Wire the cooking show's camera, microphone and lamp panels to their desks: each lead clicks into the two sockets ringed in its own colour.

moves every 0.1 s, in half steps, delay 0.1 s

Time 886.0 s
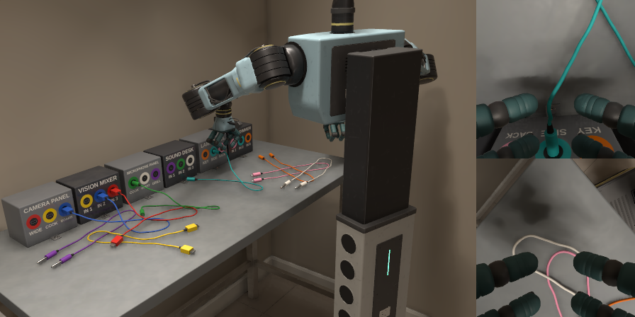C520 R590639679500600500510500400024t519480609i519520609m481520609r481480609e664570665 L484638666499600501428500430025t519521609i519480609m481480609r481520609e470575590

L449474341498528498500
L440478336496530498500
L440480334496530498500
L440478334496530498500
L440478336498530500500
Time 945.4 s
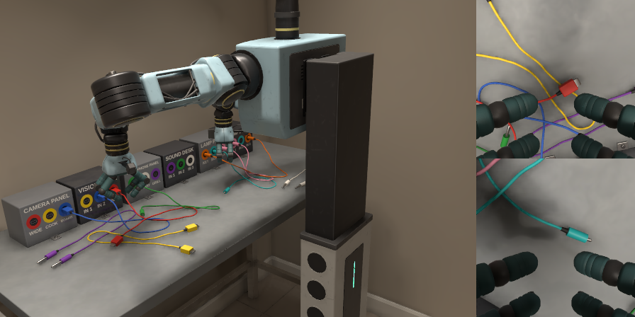C520 R485637626499600499504500400024t519480609i519521609m481520609r481480609e555590657 L421626531500600500418500443025t519521609i519480609m481480609r481520609e446545463

R506500497500472500500
R508502497500444500500
R507502495500420500500
R509502493500396500500
R509502491500384500500
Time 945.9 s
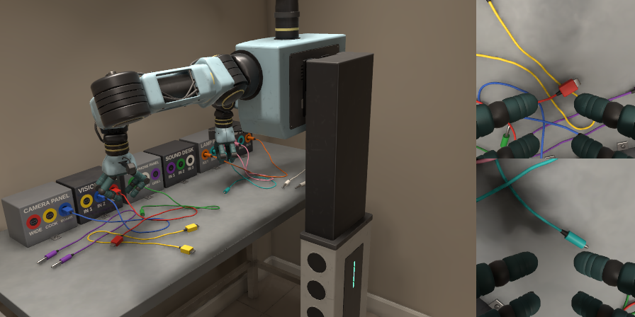C520 R486638626500600499529500404024t519480609i519521609m481520609r481480609e555589658 L421626531500600500418500443025t519521609i519480609m481480609r481520609e446545463

R511504491502382500500
R511504493502388500500
R509502495500410500500
R508500497500436500500
R506500497500464500500
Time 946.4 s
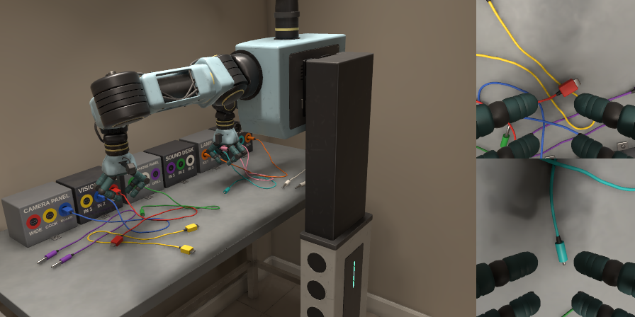C520 R487638624500600501587500451024t519480609i519521609m481520609r481480609e554584662 L421627531500600500418500443025t519521609i519480609m481480609r481520609e446545463

hold
R502500500500494500500
hold
hold
hold
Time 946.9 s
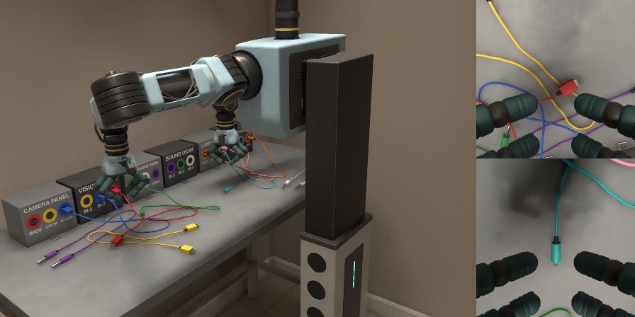C520 R488639624500600500594500466024t519480609i519521609m481520609r481480609e554583662 L421627531500600500418500443025t519521609i519480609m481480609r481520609e446545463

R504514500
R504532500500502500500
R506560499500504500500
R506582499
R506594499
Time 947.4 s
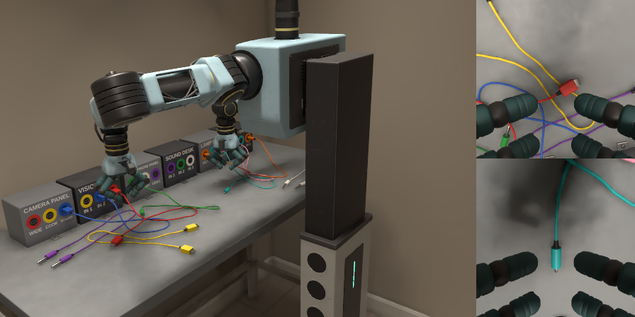C520 R488644624501600500594499465024t519480609i519521609m481520609r481480609e554585661 L421626531500600500418500443025t519521609i519480609m481480609r481520609e446545463

R504594500498502502500
R504582500
R504564500t500505500i500495500m500495500r500505500
R504544500
R504526500t500505500i500495500m500495500r500505500
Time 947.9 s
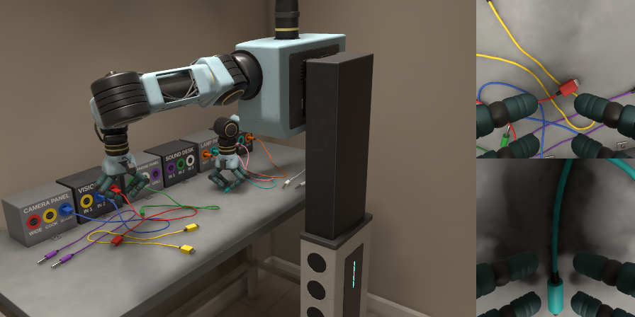C520 R488661624501600499593499464021t519482609i519519609m481519609r481482609e555590658 L421626531500600500418500443025t519521609i519480609m481480609r481520609e446545463

Rt500505500i500495500m500495500r500505500
Rt500505500i500495500m500495500r500505500
Rt500505500i500495500m500495500r500505500
Rt500505500i500495500m500500499r500499500
R502504502t500505500i500495500m500501500r500499500
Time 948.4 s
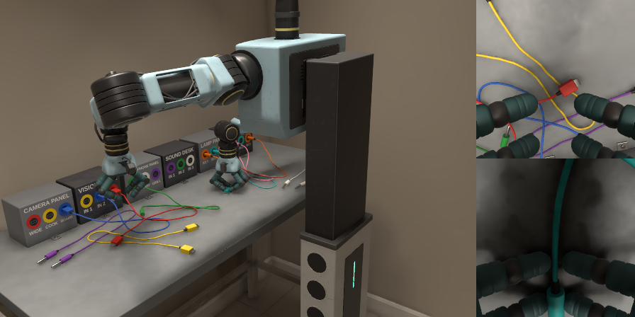C520 R488663623500600499593500464006t519490609i519512609m481513610r481487610e555591657 L421626531500600500418500443025t519521609i519480609m481480609r481520609e446545463

Rt500505500i500495500
Rt500505500i500495500
Rt500503498i500495497m500495497r500505497
Rt500509492i500485488m500484489r500516489
Rt500514485i500478477m500477478r500523478
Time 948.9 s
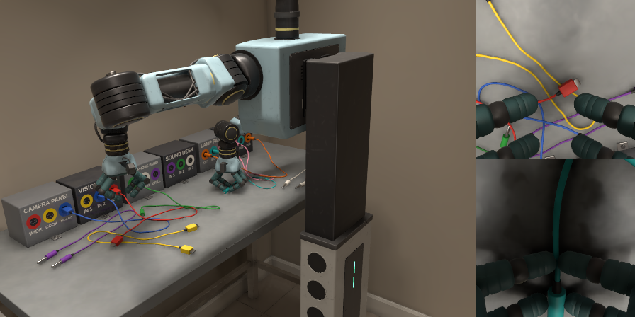C520 R488663624500600500593500464000t519493610i519509609m481513609r481487609e555591657 L421627531500600500418500443025t519521609i519480609m481480609r481520609e446545463

Rt500516484i500477475m500477476r500523477
hold
Rt500513488i500481480m500478478
Ri500481480
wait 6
R504492500502500500500
R504480500
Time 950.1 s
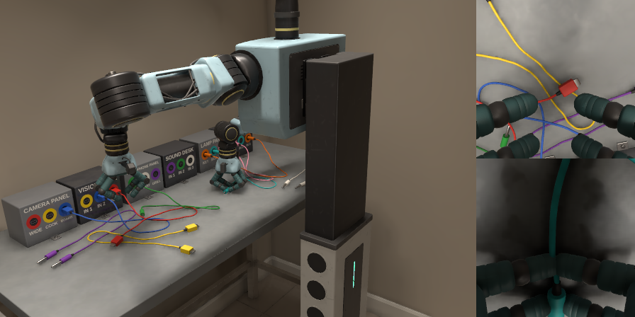C520 R488664624500600499593500464000t519495606i519505607m481512608r481489607e555591657 L421627531500600500418500443025t519521609i519480609m481480609r481520609e446545463

R504458502
R502436502t500513488
R502414502
R502398502500502500500
R510394515500512498500
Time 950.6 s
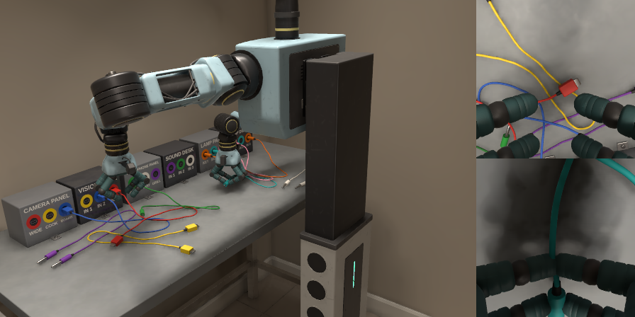C520 R488655624500600500593500464000t519495606i519505606m481512608r481489607e555588659 L421626531500600500418500443025t519521609i519480609m481480609r481520609e446545463

R518400534500526498500
R536426564500550498500
R552452595500574500500
R569478621500596500500
R579494638500610500500
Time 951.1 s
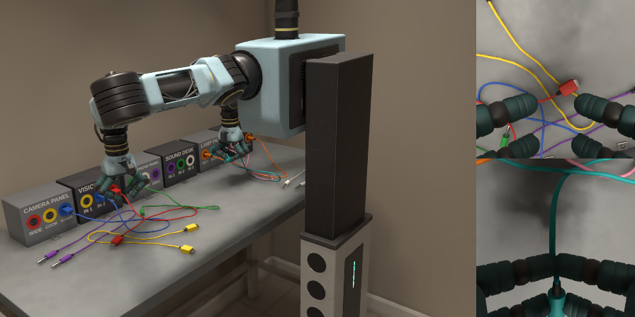C520 R492638632500600500583500444000t519495606i519505606m481512608r481489607e562581664 L421627531500600500418500443025t519521609i519480609m481480609r481520609e446545463

R585502643500618498500
R588504645500620498500
R588504645500620500500
R586504647502620500500
R576504648502616500500
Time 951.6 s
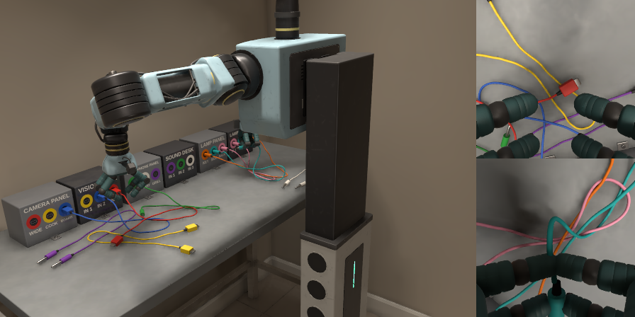C520 R508637660500600499517499401000t519495606i519505606m481512608r481489607e584572667 L421626531500600500418500443025t519521609i519480609m481480609r481520609e446545463

R564506647502610498500
R541514638502596500500
R519526623502576500500
R495538595502552500500
R480544569502528500500
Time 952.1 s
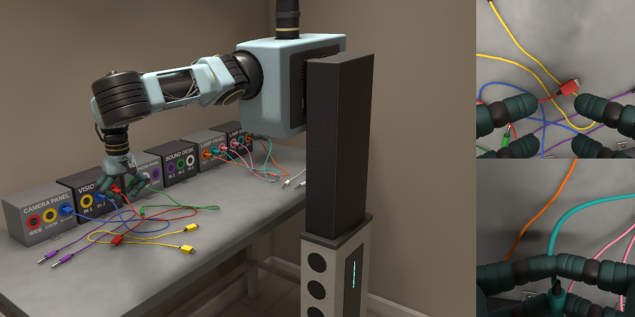C520 R520640689500600499446499416000t519495606i519505606m481512608r481489607e591567667 L421626531500600500418500443025t519521609i519480609m481480609r481520609e446545463

R475542543502512500500
R477532525
R485520510
hold
hold
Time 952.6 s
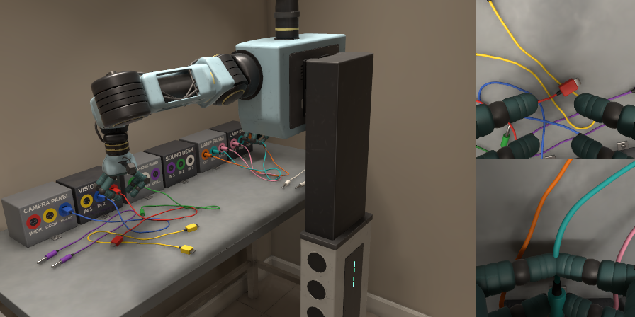C520 R516647700500600499435500424000t519496606i519505606m481512608r481489607e582573667 L421626531500600500418500443025t519521609i519480609m481480609r481520609e446545463

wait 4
R500498498
hold
R500498498
hold
hold
R495500505
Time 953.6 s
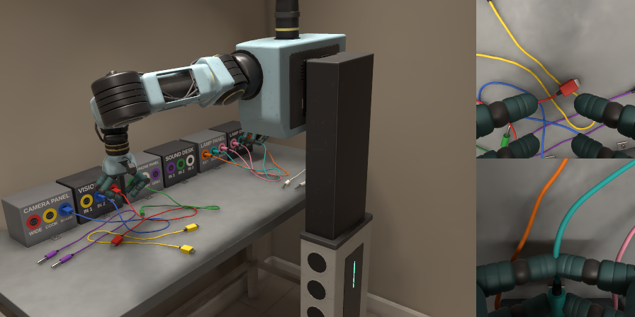C520 R515648700500600500436500423000t519496606i519505606m481512608r481489607e582574667 L421626531500600500418500443025t519521609i519480609m481480609r481520609e446545463

R485500512500498502500
R476500521502496502500
R469500526502494504500
R469500528
R473500523
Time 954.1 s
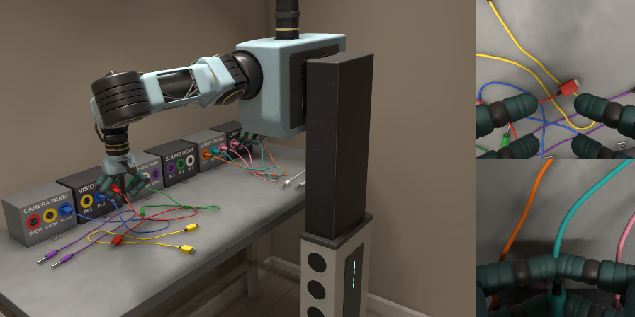C520 R511648703499600500437500422000t519496606i519505606m481512608r481489607e578575667 L421626531500600500418500443025t519521609i519480609m481480609r481520609e446545463

R478498521
R482498516
R484498514
R486498514
R485498512
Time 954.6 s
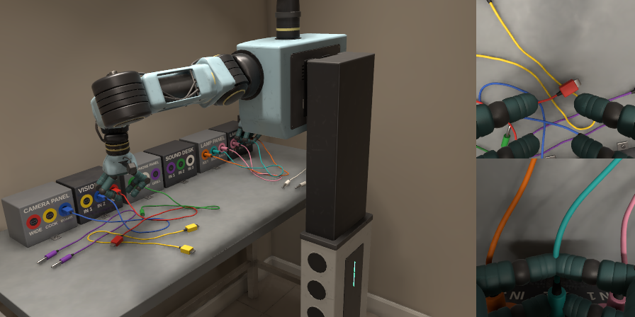C520 R507648706498600501438500422000t519496606i519505606m481512608r481490607e572576667 L421626531500600500418500443025t519521609i519480609m481480609r481520609e446545463

hold
hold
hold
hold
hold
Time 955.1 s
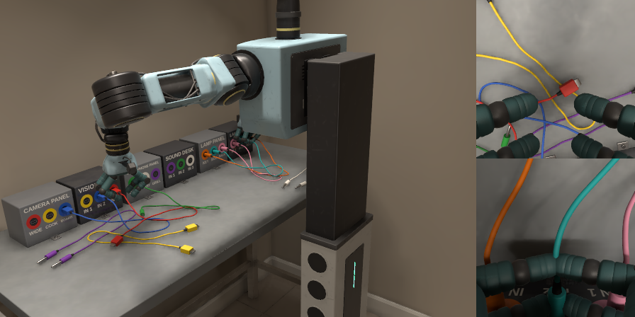C520 R506648707498600501438500422000t519496606i519505606m481512608r481490607e571577667 L421626531500600500418500443025t519521609i519480609m481480609r481520609e446545464

hold
R498498500 L499502510500488500500
R504498498r500521479 L499504522500472500500
Rt500507493i500487488m500483485r500516486 L499510542500446500500
R502498498t500495500i500502498m500496496r500503497 L501514558500420500500
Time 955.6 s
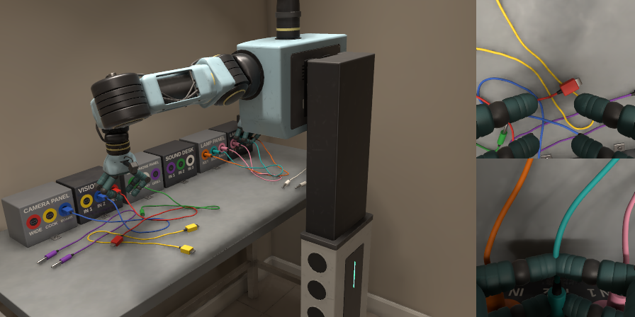C520 R507648707498600501438500421000t519496606i519505606m481512608r481489607e571577667 L421627533500600500423500436025t519521609i519480609m481480609r481520609e445546464

Rt500486502i500513502m500507500r500492501 L503516574500398500500
Rt500484503i500516503m500509502r500490502 L504518584500384500500
Rt500485503i500516503m500509502r500490502 L503518592500376500500
Rt500494501i500508501m500505501r500494501 L503520594500372502500
R506492497t500499500i500502500r500498500 L505520592500372502500
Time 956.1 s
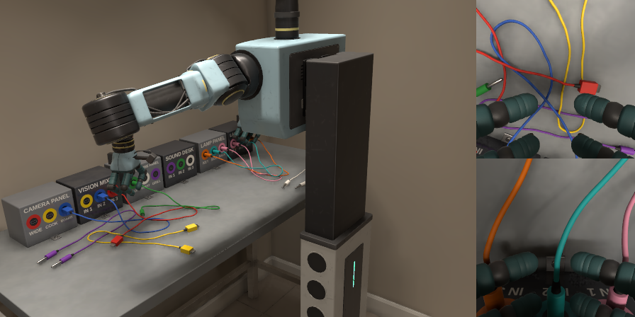C520 R506648707498600501438500422025t519479609i519520609m481520609r481480609e572576667 L421630549500600499486499401025t519521609i519480609m481480609r481520609e437557474

R509480493t500502500i500499500 L505520592500372502500e469554582
R520462482m500499500r500501500 L505518592502372502500
R535446470498500498500 L503518594502372502500
R556436447498496496500 L503518592502372502500
R576434427498490496500e595442499 L503518592502372502500
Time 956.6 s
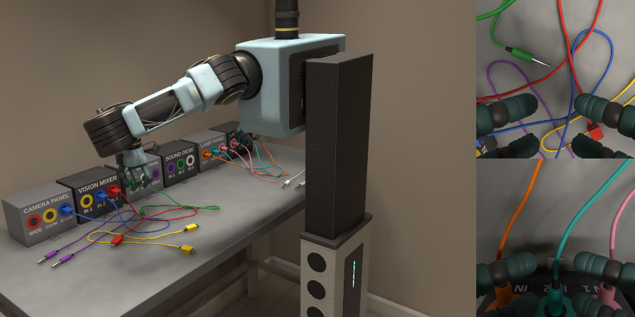C520 R510642704499600501438500422025t519480609i519520609m481520609r481479609e576574668 L421635568500600499568499427025t519521609i519480609m481480609r481520609e431568491

R593438404498482498500 L504518586500378502500
R606444389498476498500 L503516578502388502500
R608452378498474498500 L503514562502412502500
R605456381496474498500 L501510544502436502500
R587464399496478498500
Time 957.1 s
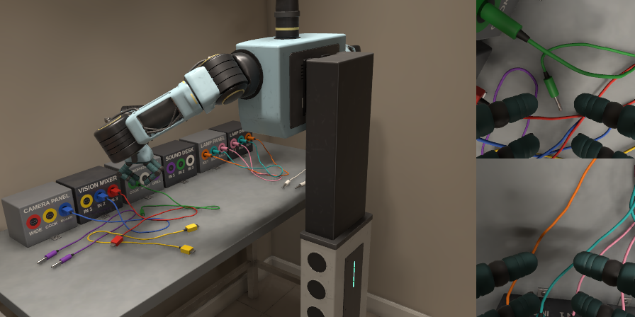C520 R528631685499600502449501414024t519480609i519520609m481520609r481480609e599559665 L422638585500600499600500496025t519521609i519480609m481480609r481520609e430577508

R563474424496482498500 L499502508
R537484453 L500500500500494500500
R519492476 L500500500500498500500
hold
hold
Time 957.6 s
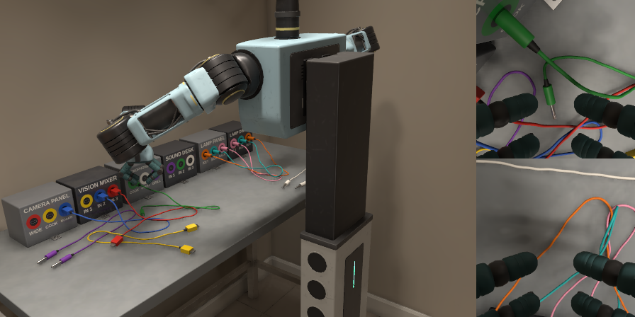C520 R539626673500600500457500410024t519480609i519520609m481520609r481480609e609543660 L422639587500600499600500507025t519521609i519480609m481480609r481520609e431579511

hold
hold
L501504494504500502500t500495500i500505500m500505500r500495500
L501512494508500501500
L501518494510500501500t500495500r500495500
L503520494512500501500t500495500i500505500m500505500r500495500
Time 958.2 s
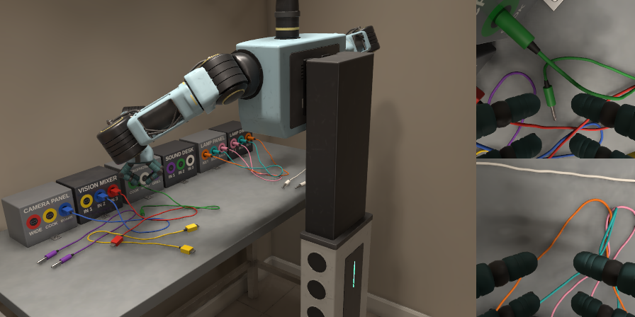C520 R539626673500600500457500410024t519480609i519520609m481520609r481480609e609543660 L422639587500600501600500507019t519517609i519483609m481483609r481518609e431579510

L503522492512500501500t500495500i500505500m500505500r500495500
L501522492514500502500t500495500m500505500r500495500
L501524492514500502500t500495500i500505500m500505500r500495500
L501528492514500502500t500495500i500505500m500505500r500495500
L503534494510500501500t500495500i500505500m500505500r500495500
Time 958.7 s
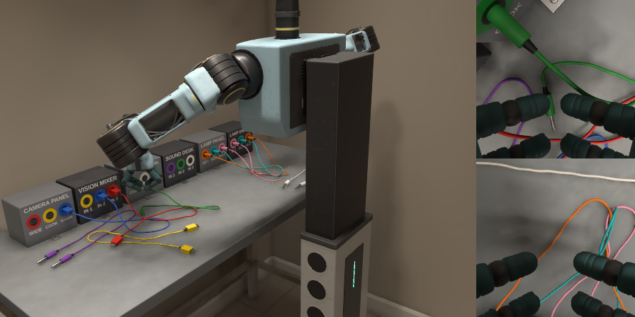C520 R539626673500600500457500410024t519480609i519520609m481520609r481480609e609543660 L422644586499600510600500507006t519510609i519489609m481489609r481511609e432580505

L503540496t500505500i500494500m500494500r500506500
L504544498t500513500i500488500m500488500r500512500e504508502
L504542498
L504538498
L503532496t500504500i500497500
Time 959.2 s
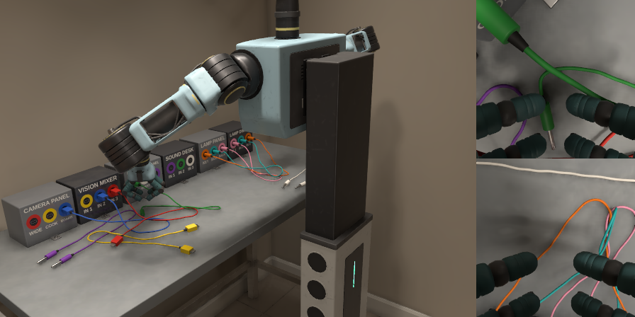C520 R539626673500600500457500410024t519480609i519520609m481520609r481480609e609543660 L422652585499599514600500507018t519517609i519483609m481483609r481517609e434582503

L503526496
L502522496
L502518498
L502514498t500499500
L500512500
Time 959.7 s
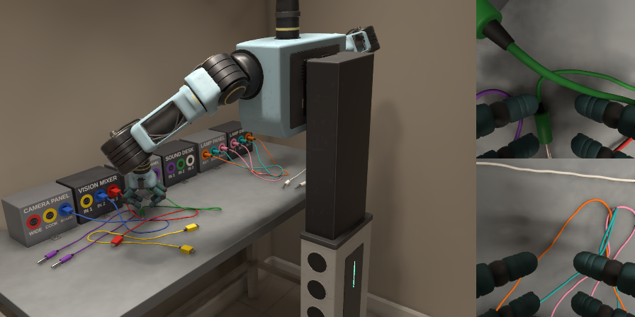C520 R539626673500600500457500410024t519480609i519520609m481520609r481480609e609543660 L423657585498599514600501507025t519521609i519480609m481480609r481520609e435584504

L498512500
L496514500
L492516501m500501500
L490516503
L490516503
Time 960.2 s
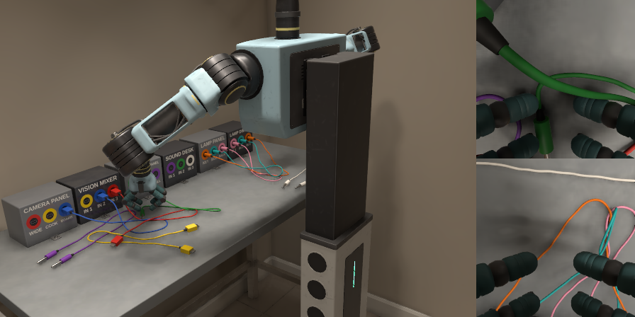C520 R539626673500600500457500410024t519480609i519520609m481520609r481480609e609543660 L422660585498599514600501507024t519520609i519480609m481479609r481520609e435585505

L492516503
L494514503
hold
hold
hold
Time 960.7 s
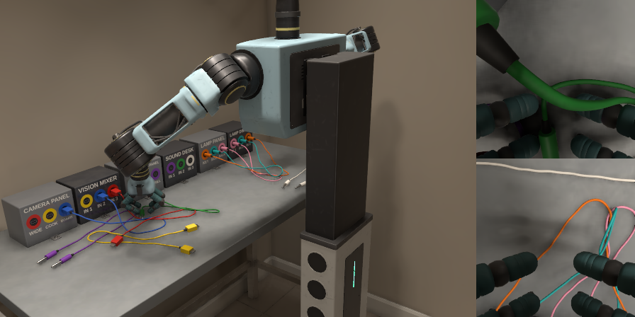C520 R539626673500600500457500410024t519480609i519520609m481520609r481480609e609543660 L420663586498599514600501507024t519520609i519480609m481480609r481520609e436586507

hold
L500504498t500495500i500505500m500505501r500496501
hold
L500504498t500495500r500496501
Lt500495500i500505501m500505501r500496501
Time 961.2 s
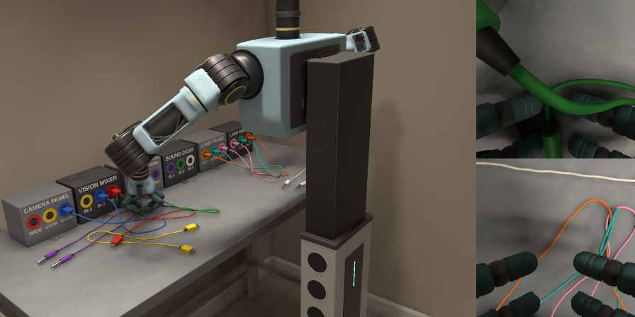C520 R539626673500600500457500410024t519480609i519520609m481520609r481480609e609543660 L420663586498599514600501507016t519516609i519484609m481484609r481517608e436586507

Lt500495500i500505501m500505501r500496501
Lt500495500i500505500r500496501
Lt500495500i500505500m500499501r500501501
Lt500495500i500506499m500499500r500501500
Lt500495500i500505500
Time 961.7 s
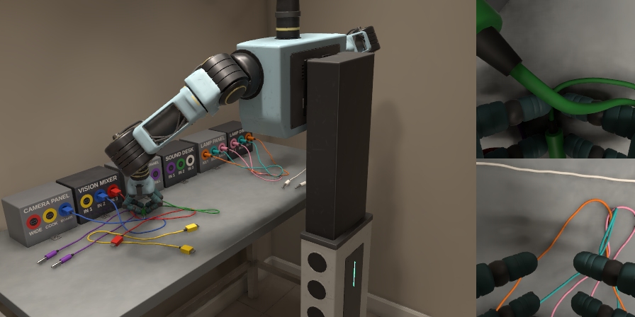C520 R539626673500600500457500410024t519480609i519520609m481520609r481480609e609543660 L420663586498599514600501507003t519509609i519490609m481487609r481514609e436586507

Lt500495500i500505500
Lt500495500i500505500
Lt500494499i500506499
hold
Lt500495496i500507495m500504499r500496499
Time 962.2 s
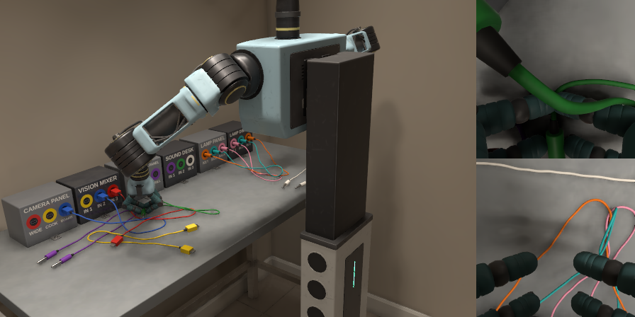C520 R539626673500600500457500410024t519480609i519520609m481520609r481480609e609543660 L420663586498599514600501507000t519505611i519493611m481486608r481514608e436586507

Lt500489489i500517484m500514490r500486490
Lt500484482i500523473m500521480r500479481
Lt500483481i500525470m500522478r500478478
hold
Lr500480480
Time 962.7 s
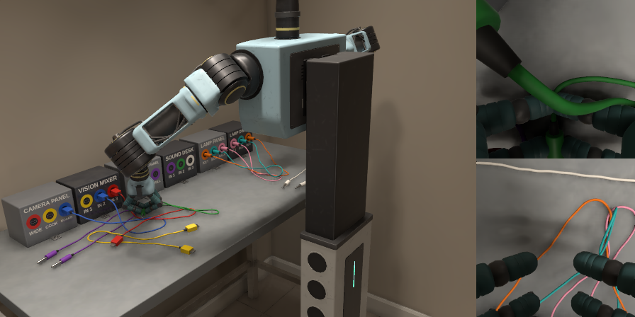C520 R539626673500600500457500410024t519480609i519520609m481520609r481480609e609543660 L420663586498599514600501507000t519504610i519494610m481489607r481511607e436586507

Li500524471
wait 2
L502498498
L506494497
L509484495
L517472494
L523456491
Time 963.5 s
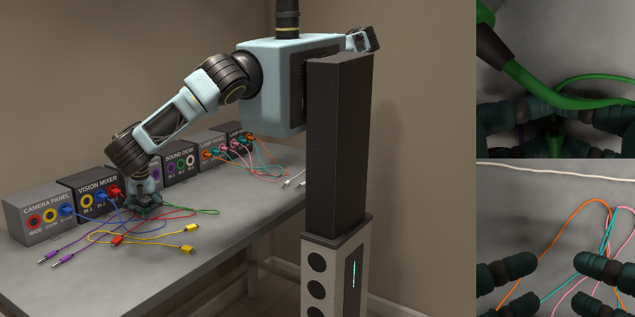C520 R539626673500600500457500410024t519480609i519520609m481520609r481480609e609543660 L421662586498599514600501507000t519504610i519494610m481489607r481511607e436586506

L527440491500502500500
L527422493496506498500
L526412495490512499500
L524408497484520500500
R500500498 L522412499480524500500
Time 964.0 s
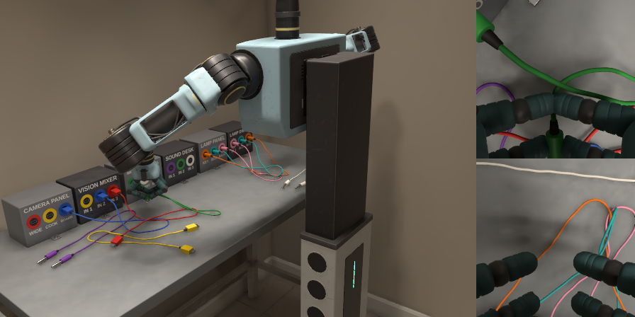C520 R539626673500600500457500410024t519480609i519520609m481520609r481480609e609543660 L426648585499599512600501503000t519504610i519494610m481489607r481511607e434582503

L518428500480524500500
L512448501484518500500
L508470499490512499500
hold
hold
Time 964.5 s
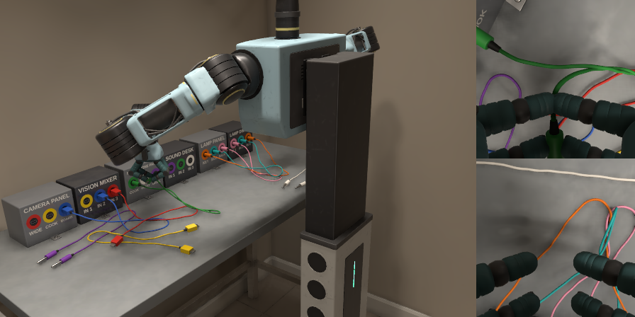C520 R539626673500600500457500410024t519480609i519520609m481520609r481480609e609543660 L429637585499600501599501490000t519504610i519494610m481489607r481511607e431579508

hold
hold
L511494505500516500500e495492509
L523488511500534500500
L545478525500566500500
L563472535500594500500
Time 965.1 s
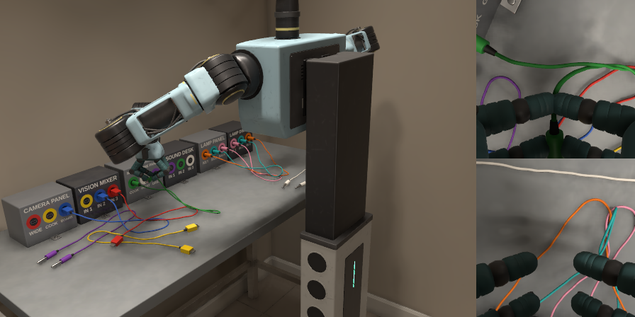C520 R539626673500600500457500410024t519480609i519520609m481520609r481480609e609543660 L430636586500600500598501483000t519504610i519494610m481489607r481511607e430578509

L576470547500614500500
L581476557500624500500
L581488573500628500500
L579502585500630500500e512494603
L576516598500630500500
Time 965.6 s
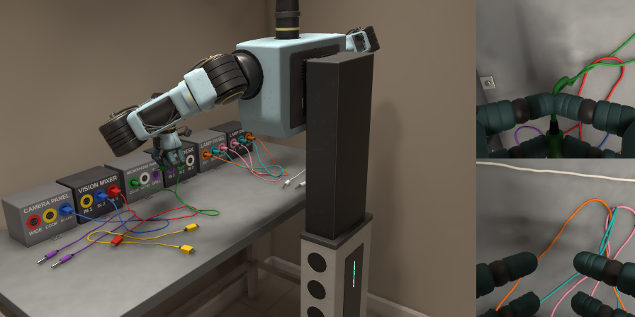C520 R539626673500600500457500410024t519480609i519520609m481520609r481480609e609543660 L444631596500600500560501420000t519504610i519494610m481489607r481511607e430577520

L575524606500632500500
L573526608500632500500
L571528608502628500500
L558534600502612500500
L539542590502592498500
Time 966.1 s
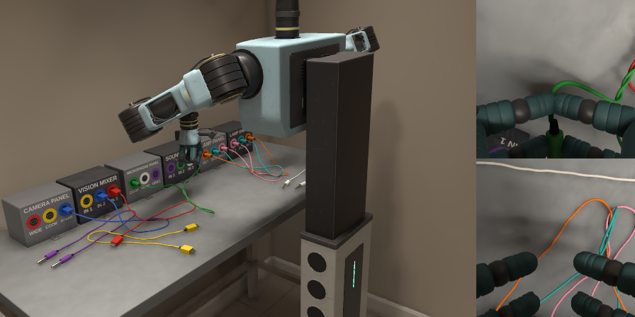C520 R539626673500600500457500410024t519480609i519520609m481520609r481480609e609543660 L459636617500600499473499404000t519504610i519494610m481489607r481511607e437576544

L510556571500562498500
L486564554500534496500
L474558535500514496500
L474546521
L481528510
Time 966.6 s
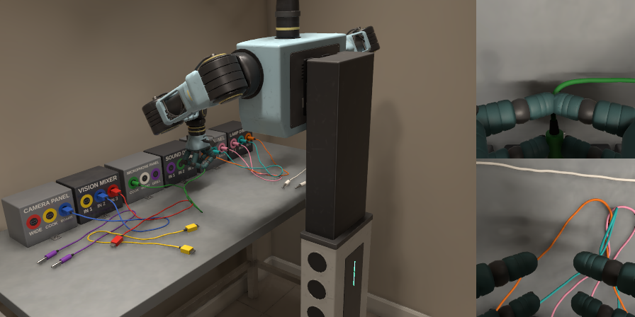C520 R539626673500600500457500410024t519480609i519520609m481520609r481480609e609543660 L462646632502600497435499424000t519504610i519494610m481489607r481511607e448577559

hold
hold
hold
hold
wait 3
L500498496
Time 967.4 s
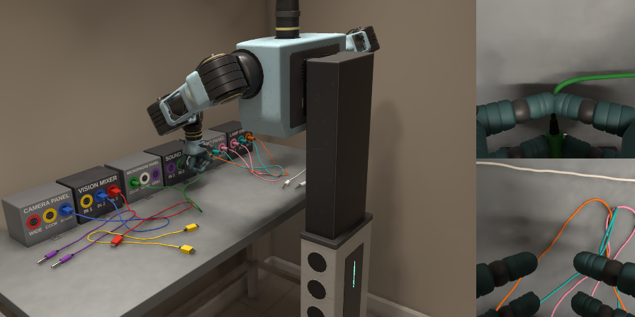C520 R539626673500600500457500410024t519480609i519520609m481520609r481480609e609543660 L460650634502600498434500424000t519504610i519494610m481489607r481511607e450577560

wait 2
L498496496496502497500
L498492496493504491500
L494488497488506485500
L492486499486506484500
L488488503486506486500
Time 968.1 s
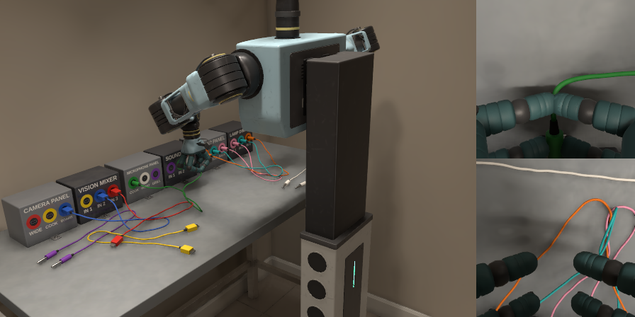C520 R539626673500600500457500410024t519480609i519520609m481520609r481480609e609543660 L459649634507600494433500426000t519504610i519494610m481489607r481511607e451577562

L487490508
L485494510495502495500
L483496510
L485498508
L487498506
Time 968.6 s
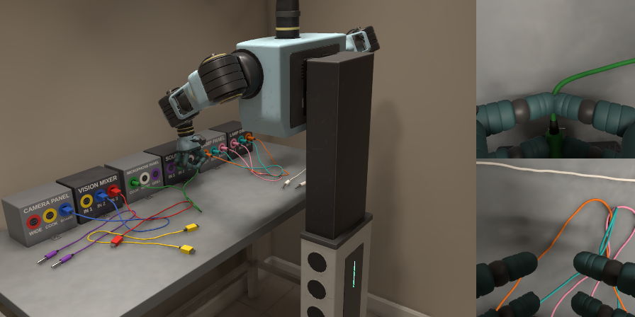C520 R539626673500600500457500410024t519480609i519520609m481520609r481480609e609543660 L456648636513598488431500427000t519504610i519494610m481489607r481511607e458574568

L492500503
hold
hold
hold
hold
L496500500502498504500
